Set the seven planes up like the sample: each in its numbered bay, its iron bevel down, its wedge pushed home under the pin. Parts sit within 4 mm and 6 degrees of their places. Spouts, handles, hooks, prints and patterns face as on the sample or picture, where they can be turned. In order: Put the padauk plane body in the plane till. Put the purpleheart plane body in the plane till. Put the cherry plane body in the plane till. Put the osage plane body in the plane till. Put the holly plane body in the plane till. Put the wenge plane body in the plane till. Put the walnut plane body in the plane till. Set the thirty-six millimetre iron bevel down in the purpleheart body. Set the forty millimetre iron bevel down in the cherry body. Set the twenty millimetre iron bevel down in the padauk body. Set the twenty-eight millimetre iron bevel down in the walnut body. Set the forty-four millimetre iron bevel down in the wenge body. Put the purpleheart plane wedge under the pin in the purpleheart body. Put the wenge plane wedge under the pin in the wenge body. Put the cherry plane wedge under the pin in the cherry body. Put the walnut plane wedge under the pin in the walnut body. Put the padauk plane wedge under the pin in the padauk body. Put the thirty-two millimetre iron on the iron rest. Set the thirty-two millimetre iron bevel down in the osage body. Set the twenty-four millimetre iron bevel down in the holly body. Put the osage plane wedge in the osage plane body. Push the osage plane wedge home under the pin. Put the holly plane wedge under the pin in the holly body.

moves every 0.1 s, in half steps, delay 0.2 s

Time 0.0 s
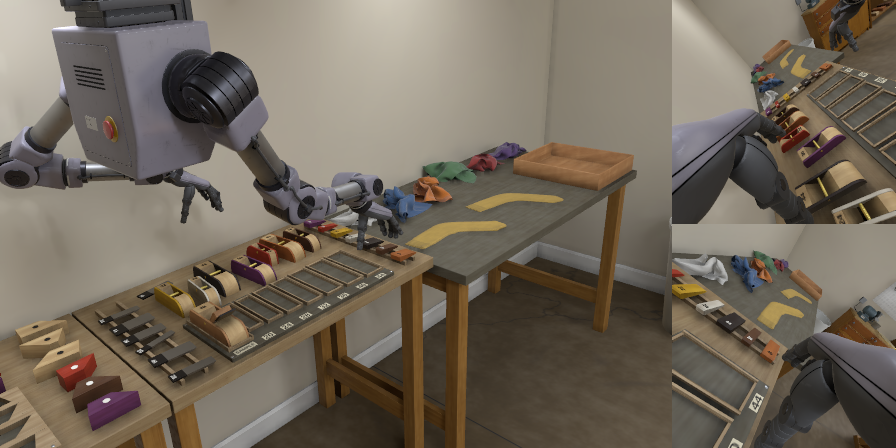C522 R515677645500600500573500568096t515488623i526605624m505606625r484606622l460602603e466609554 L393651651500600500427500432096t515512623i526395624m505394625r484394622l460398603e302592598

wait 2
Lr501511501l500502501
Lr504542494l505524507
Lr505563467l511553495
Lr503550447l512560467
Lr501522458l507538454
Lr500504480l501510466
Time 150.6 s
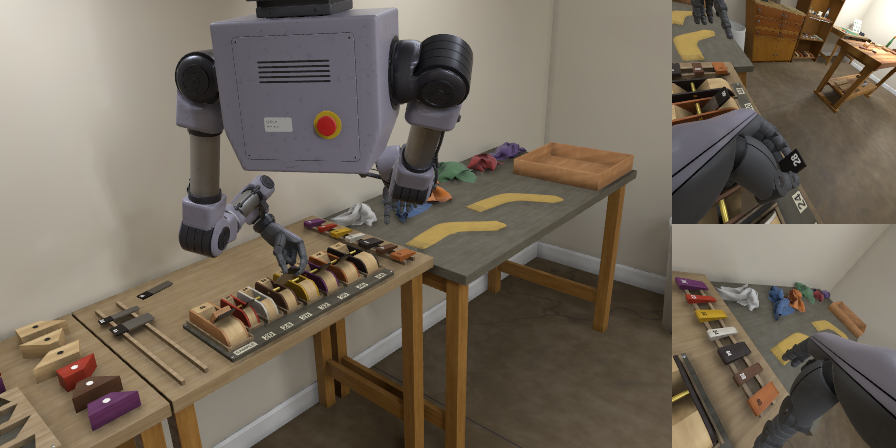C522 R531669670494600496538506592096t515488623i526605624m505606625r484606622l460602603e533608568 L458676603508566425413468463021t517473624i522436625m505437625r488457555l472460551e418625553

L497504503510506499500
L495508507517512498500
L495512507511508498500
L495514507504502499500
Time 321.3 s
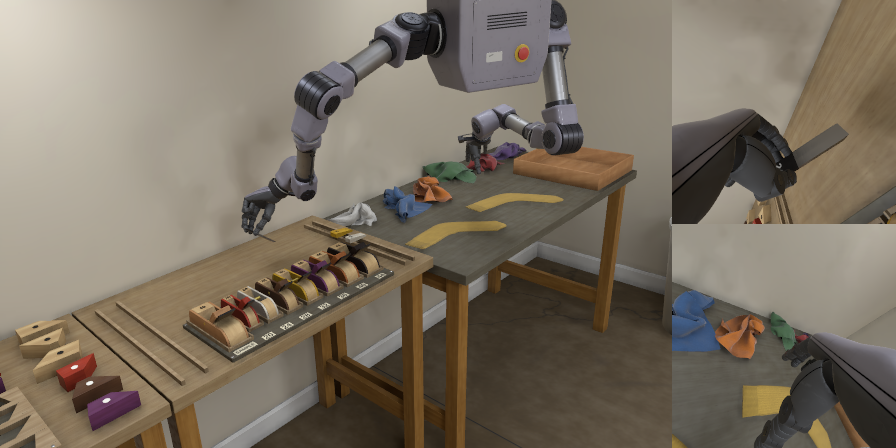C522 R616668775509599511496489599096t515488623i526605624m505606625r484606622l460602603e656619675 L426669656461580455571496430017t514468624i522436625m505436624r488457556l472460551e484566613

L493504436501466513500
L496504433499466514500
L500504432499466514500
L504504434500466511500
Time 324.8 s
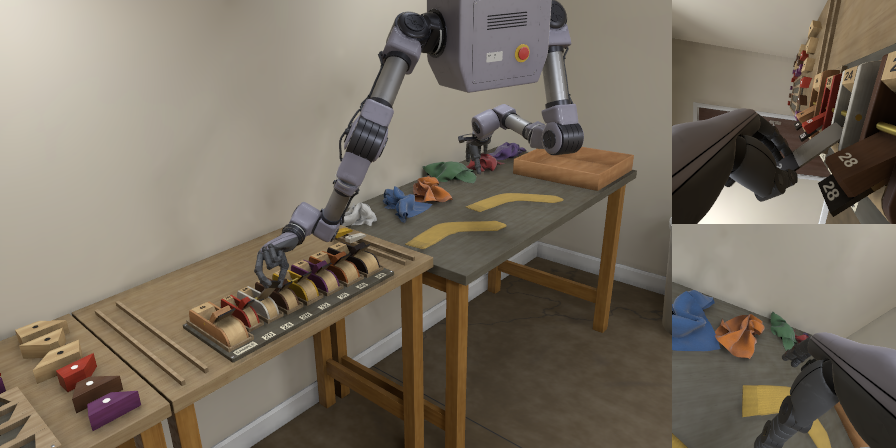C522 R616668775509599511496489599096t515488623i526605624m505606625r484606622l460602603e656619675 L446681594510566426588530538017t516468624i522436625m505437624r488457555l472460551e511594611

L477524510519472480500
L475528512518474481500
L478526512515478484500
L486518508510484488500
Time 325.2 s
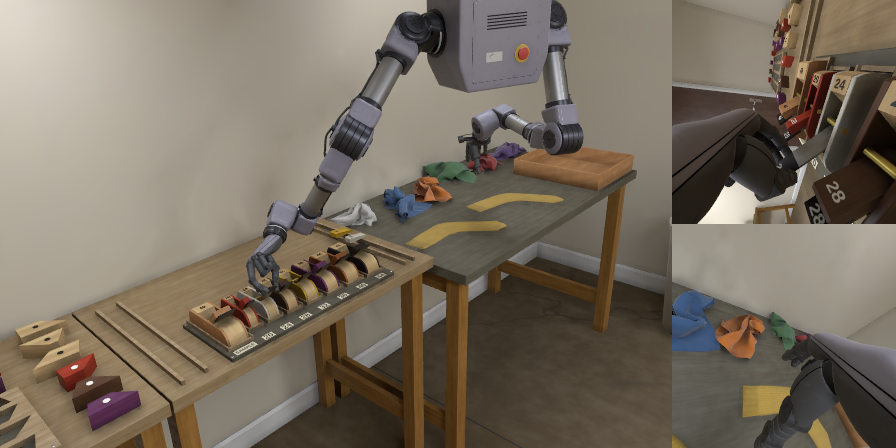C522 R616668775509599511496489599096t515488623i526605624m505606625r484606622l460602603e656619675 L442687597537573442579508560017t516469624i522436625m505437624r488457555l472460551e500595620

L488512508507490493500
L494508505
L498506504
hold
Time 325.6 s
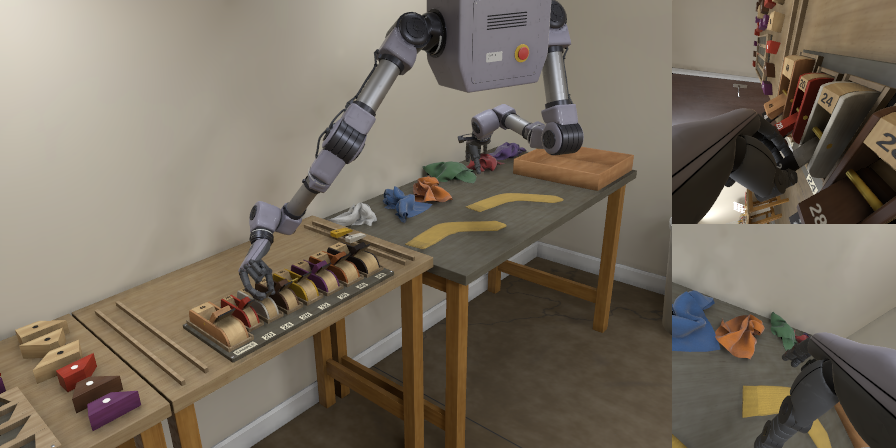C522 R616668775509599511496489599096t515488623i526605624m505606625r484606622l460602603e656619675 L440690599546573450574499567017t516469624i522436625m505437624r488457555l472460551e497599627

hold
hold
Lt504462481i498520492m500519490
Lt501486496i499507498m500507498
Lt500501500i500499500m500500501
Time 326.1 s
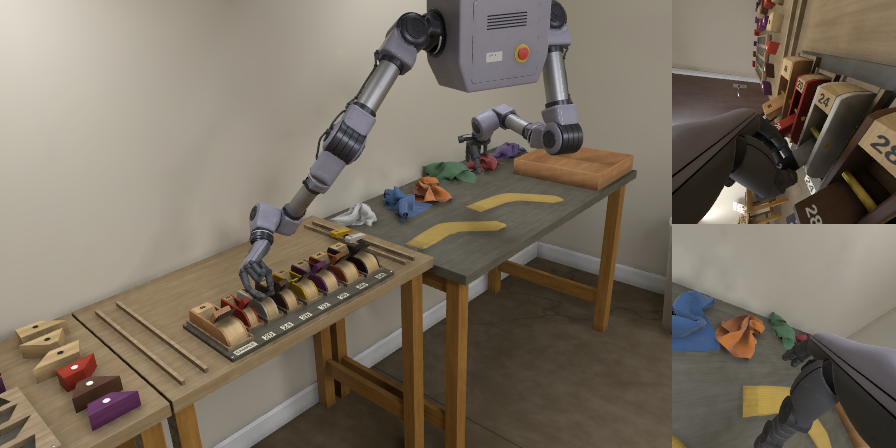C522 R616668775509599511496489599096t515488623i526605624m505606625r484606622l460602603e656619675 L440690599546573449574499567017t516469624i522436625m505437624r488457555l472460551e497600628

Lm500499500
Li500499500
Lt500500499m500499499
Lt500502500i500498500m500498500
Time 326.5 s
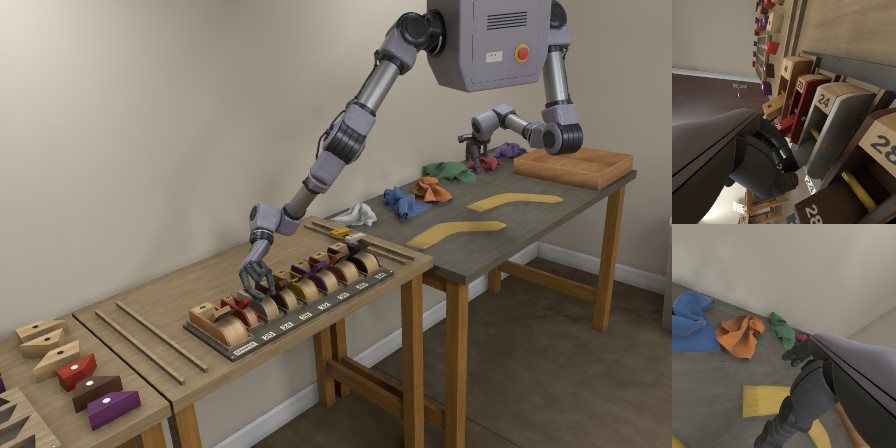C522 R616668775509599511496489599096t515488623i526605624m505606625r484606622l460602603e656619675 L440690599546573449574500567022t515471624i522434625m505435625r488457555l472460551e497600627

Lt500507500i501494500m500494500r500501503l500501502
Lr500503506l500502505
Lt500503500i500497500m500497500r500502507l501502506
L499498501m500501500r500502506l500501505
L491484508500502500500i500502500r500500505l500500503
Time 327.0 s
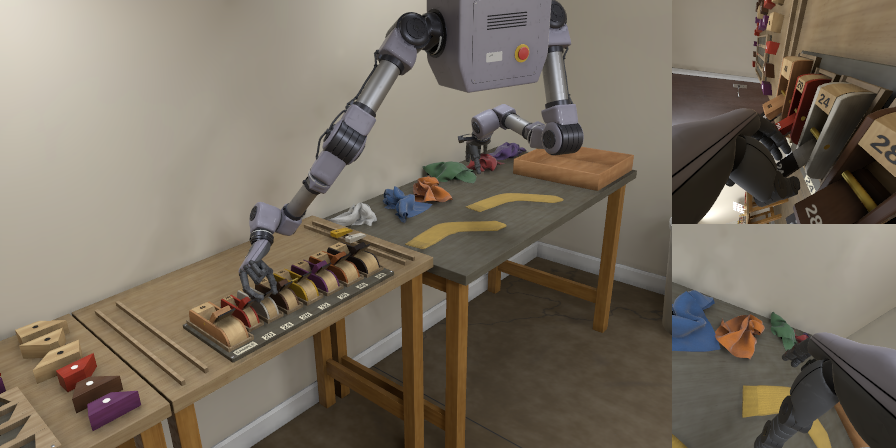C522 R616668775509599511496489599096t515488623i526605624m505606625r484606622l460602603e656619675 L440690599546573449574500567034t515477624i523428625m505429625r489459561l473462556e497600627

L485468522501506501500t500503500i500498500m500497500r500500503l500500502
L492456545505516506500t500506500i500495500m500494500r500500502
L510458564510524507500
L528468580512530508500
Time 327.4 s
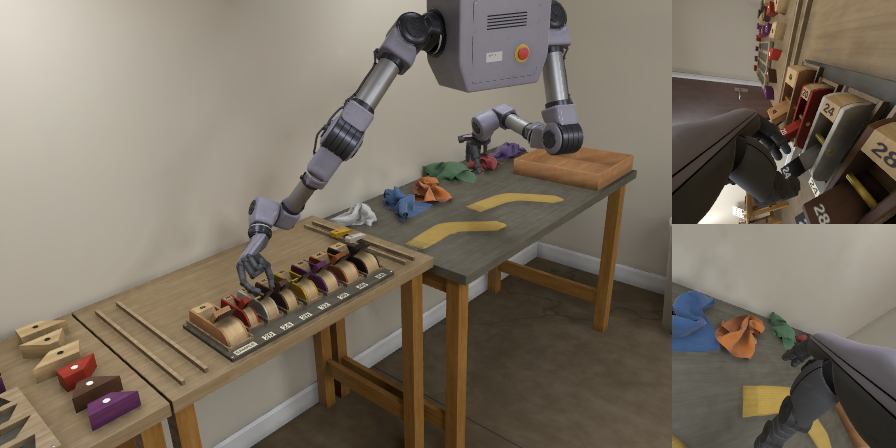C522 R616668775509599511496489599096t515488623i526605624m505606625r484606622l460602603e656619675 L437686603543574448577500564035t515478624i523428625m505428625r489460565l473462559e496596625

L534480591514532506500
L537488594514532506500
L538494592515532505500
L541500592515532505500
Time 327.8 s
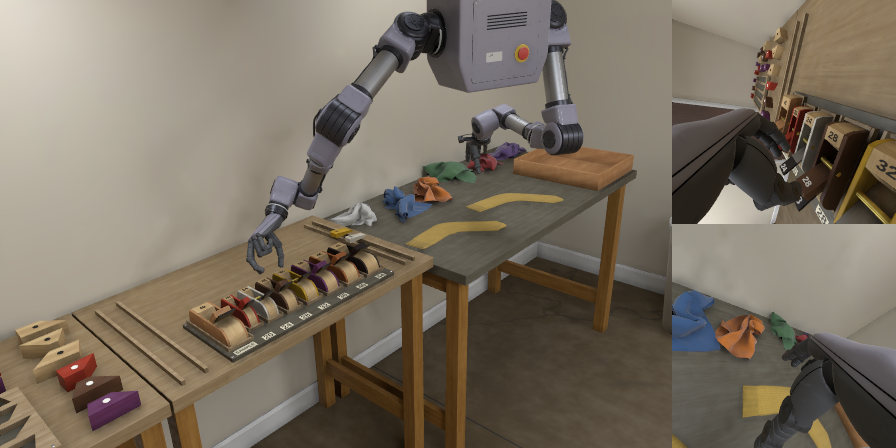C522 R616668775509599511496489599096t515488623i526605624m505606625r484606622l460602603e656619675 L443679623524582447591501542044t515483624i523424625m505424625r489460566l473462559e495583613

L541502592517532504500
L541504592517532504500
L539506589515532502500
L540508591517532501500
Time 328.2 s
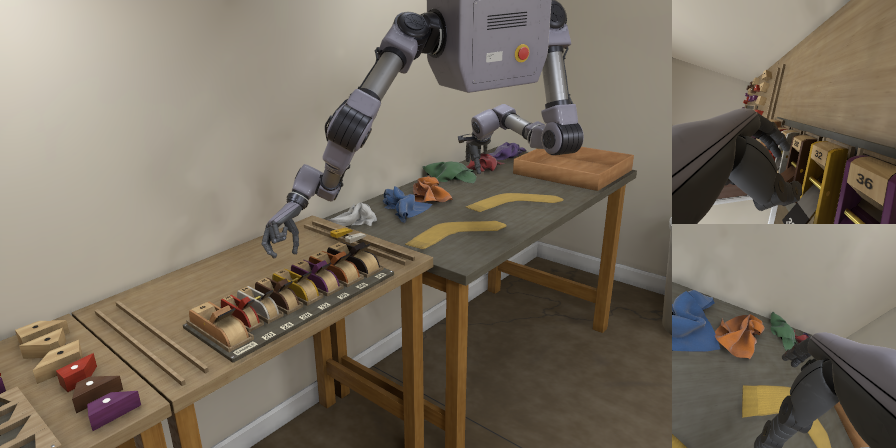C522 R616668775509599511496489599096t515488623i526605624m505606625r484606622l460602603e656619675 L451679641510587453598500521044t515483624i523424625m505424625r489460566l473462559e501586611

L541508590517534501500
L540510588517534501500
L540512588516532499500
L539512587516532496500
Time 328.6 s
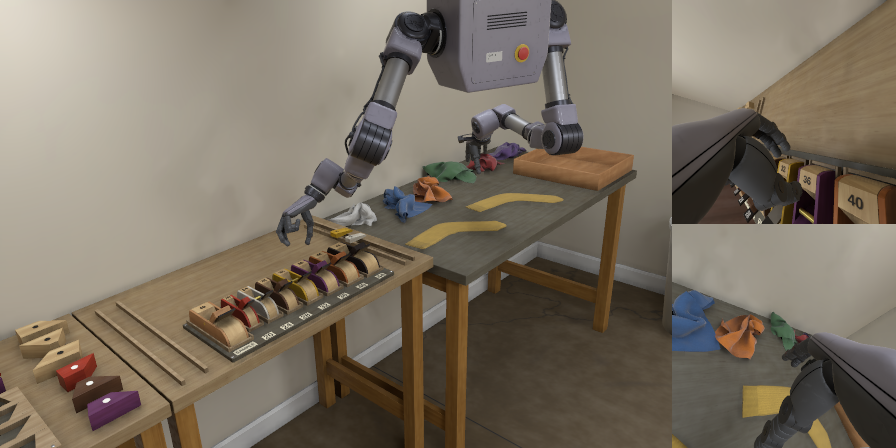C522 R616668775509599511496489599096t515488623i526605624m505606625r484606622l460602603e656619675 L460681664497593464600500493044t515483624i523424625m505424625r489460566l473462559e517599612

L540512588517532495500
L540512585517532495500
L540514588517534495500
L540516588516534494500
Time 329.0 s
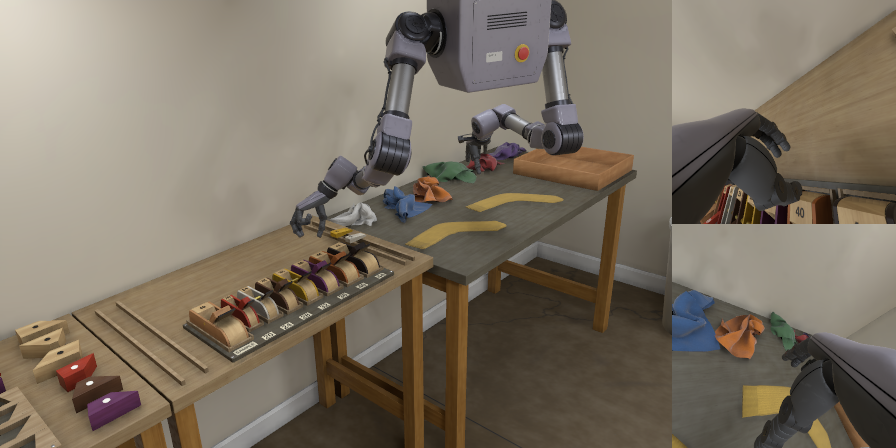C522 R616668775509599511496489599096t515488623i526605624m505606625r484606622l460602603e656619675 L468683681493596474596499472044t515483624i523424625m505424625r489460566l473462559e526606616

L539516584516532494500
L537516585514532492500
L537516585513532491500
L537514585515532489500
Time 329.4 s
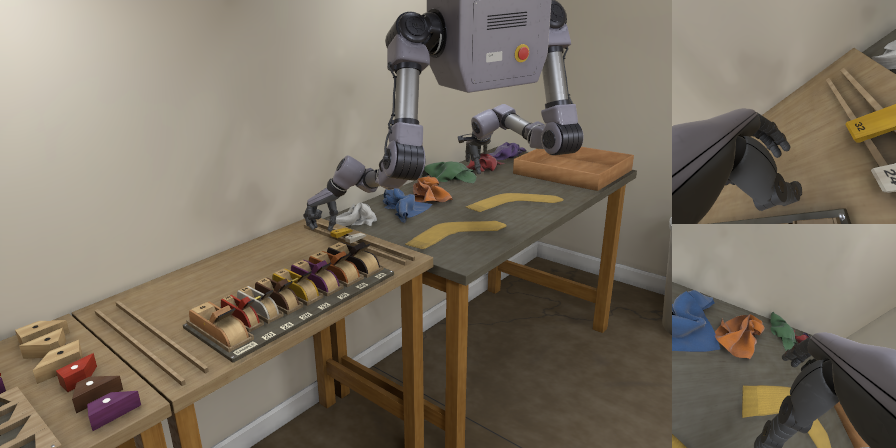C522 R616668775509599511496489599096t515488623i526605624m505606625r484606622l460602603e656619675 L477687701492599487586500449044t515483624i523424625m505424625r489460566l473462559e535613623

L535514579513530491500
L527514562509524492500
L518510543507516493500
L508504520504508496500
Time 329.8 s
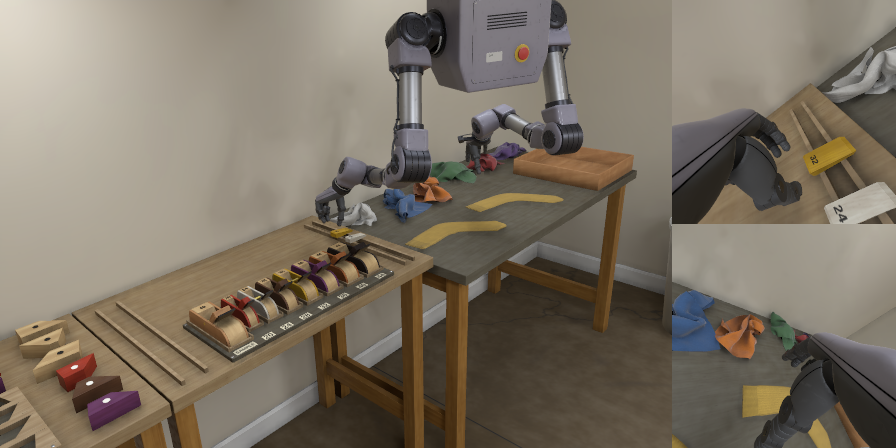C522 R616668775509599511496489599096t515488623i526605624m505606625r484606622l460602603e656619675 L485690720498600498570500429044t515483624i523424625m505424625r489460566l473462559e541620635

hold
hold
hold
hold
L501520499
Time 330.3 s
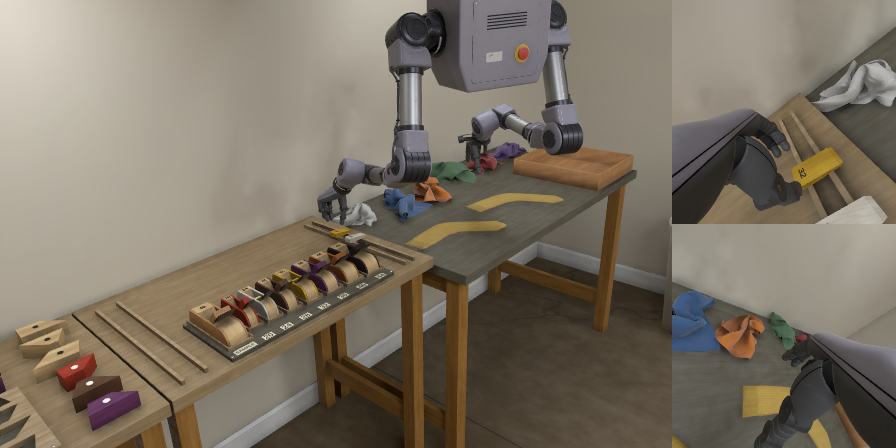C522 R616668775509599511496489599096t515488623i526605624m505606625r484606622l460602603e656619675 L486691723500600500568500426044t515483624i523424625m505424625r489460566l473462559e541621637

L501540499499498499500
L501542499
L500536500
L500532500
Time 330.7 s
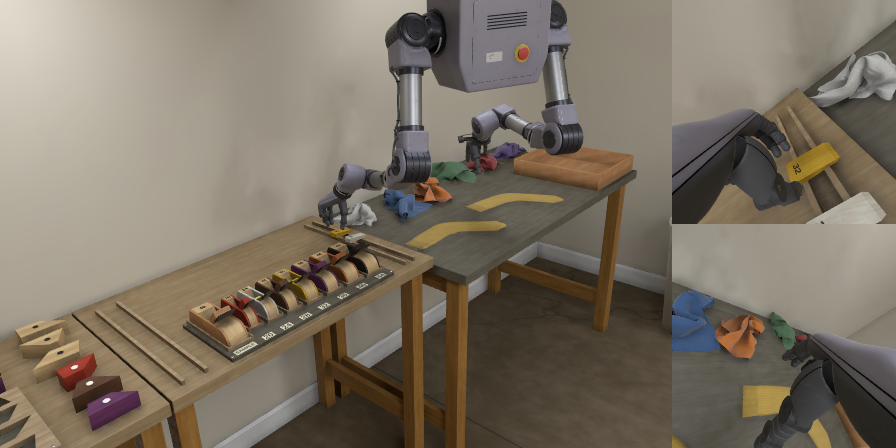C522 R616668775509599511496489599096t515488623i526605624m505606625r484606622l460602603e656619675 L487696723500600499568499427044t515483624i523424625m505424625r489460566l473462559e542621638

L500526500
L500516500
hold
hold
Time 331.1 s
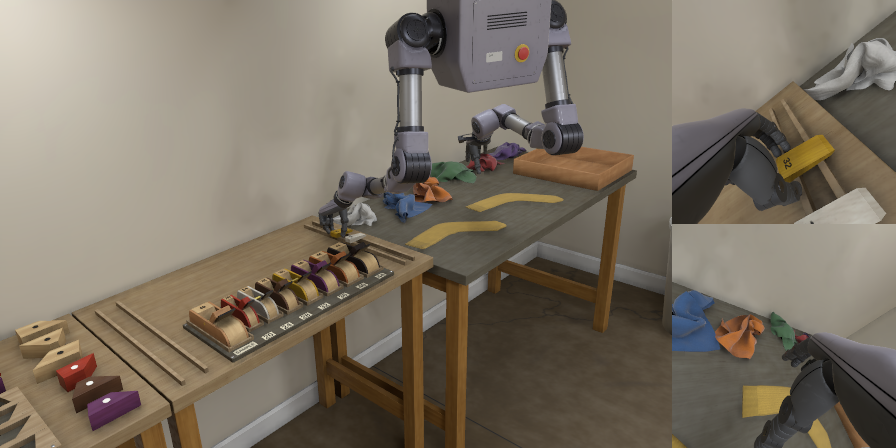C522 R616668775509599511496489599096t515488623i526605624m505606625r484606622l460602603e656619675 L487703723500600499568499427044t515483624i523424625m505424625r489460566l473462559e542622641

Lt500498500i500501500m500501500
Lt500495500i500504500m500504500
Li500504500
Lt500496500i500505500m500504500
Lt500497500i500504500m500504500
Lt500497500i500504500m500504500
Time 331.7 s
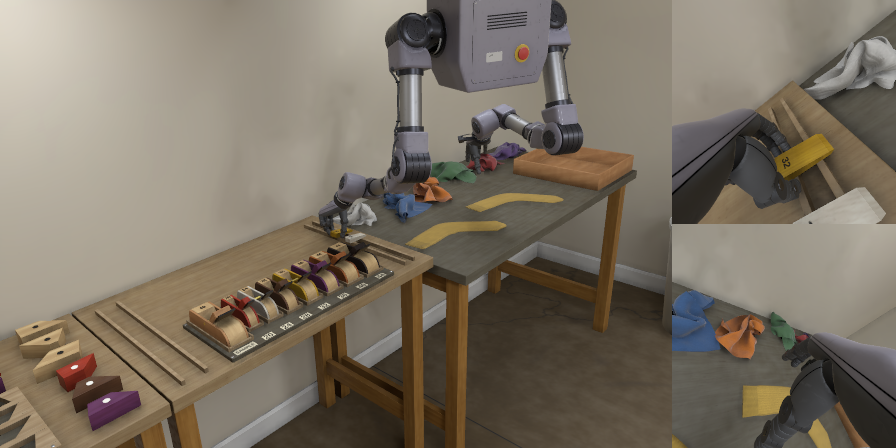C522 R616668775509599511496489599096t515488623i526605624m505606625r484606622l460602603e656619675 L487703723500600499568499427037t515479624i523427625m505427625r489460566l473462559e542622642

Lt500497500i500505500m500504500
Lt500502500m500504500
Lt499500500i500501500m500499500
Lt501479494i499509497m500508497r500500499l500500499
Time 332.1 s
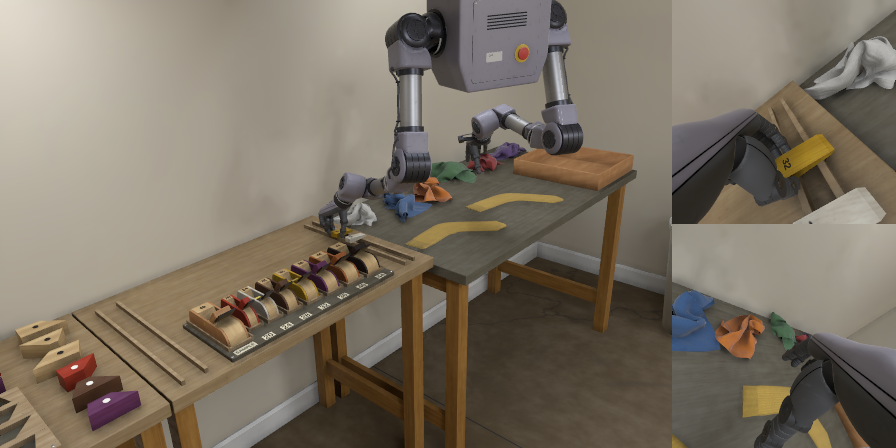C522 R616668775509599511496489599096t515488623i526605624m505606625r484606622l460602603e656619675 L487703723500600499568499427030t515477624i522432625m505432625r489460566l473462559e542622642

Lt504459483i499518493m500517492r500500497l500500497
Lt507450473i498525490m500524488
Lt508452474i498526490r500500497
Lt508452474i498527489m500526487r500500497l500500498
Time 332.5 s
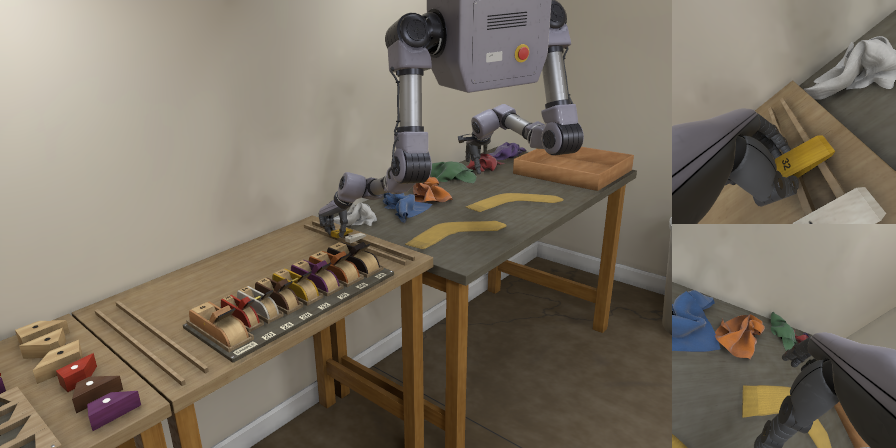C522 R616668775509599511496489599096t515488623i526605624m505606625r484606622l460602603e656619675 L487703723500600499568499427026t514474623i522433625m505433625r489460565l473462558e542622642

Ll500500498
Lr500500497l500500498
Ll500499498
L500496500t509452473r500499497l500499498
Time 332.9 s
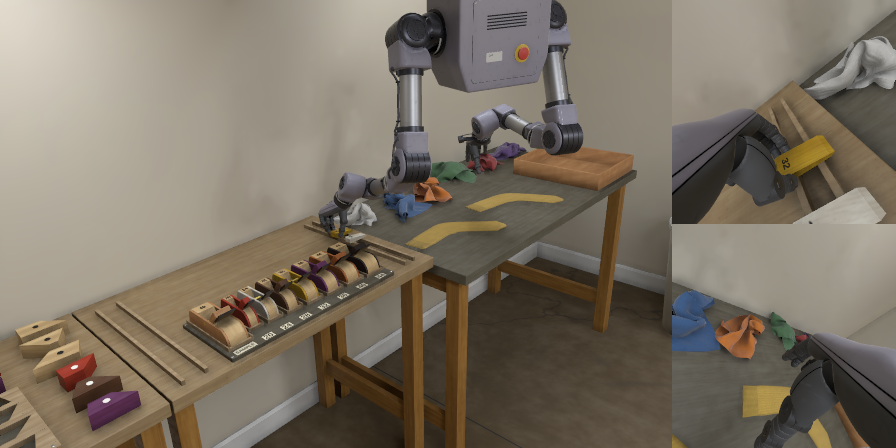C522 R616668775509599511496489599096t515488623i526605624m505606625r484606622l460602603e656619675 L487703723500600499568499427025t514473623i522433625m505433625r489460561l473462555e542622642

L500478497500498500500
L499460493500494503500r500499498l500499498
L494454470497484508500
L491454449492474512500
